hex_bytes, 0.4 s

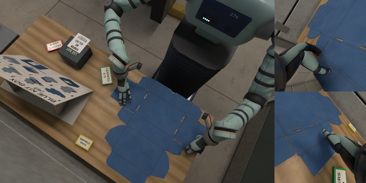R -18 855 288, 22 95 22, -21 27 -94, 24, tips 47 87 63, 22 119 83, 4 128 86. L 287 855 26, 10 99 9, 73 -14 67, 59, tips 13 -5 105, 18 -77 106, 3 -75 105. Base. Camera 1732, 4 95 30, 100 -4 0

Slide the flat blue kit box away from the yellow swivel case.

8AE5D18C4800800800B3E80080080080080080080080080089EA3E8508008008004D58008008007F880F7FE800800800800800800
